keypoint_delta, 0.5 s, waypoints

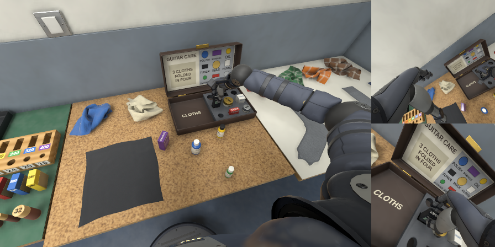R 150 537 575, 0 100 0, -28 0 96, 17, tips 15 29 124, 23 61 126, 6 61 125, -10 42 56, -22 42 51. L -47 67 382, 0 100 0, 31 0 -95, 96, tips 15 12 123, 21 -106 124, 4 -106 125, -13 -107 122, -28 -104 102. Base. Head -18 52. Camera 625, 0 79 62, 100 0 0

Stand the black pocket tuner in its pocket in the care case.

R498505499496499514504499486t502518495i499490497m500491496r500500500l501499501 L500500500 E501500
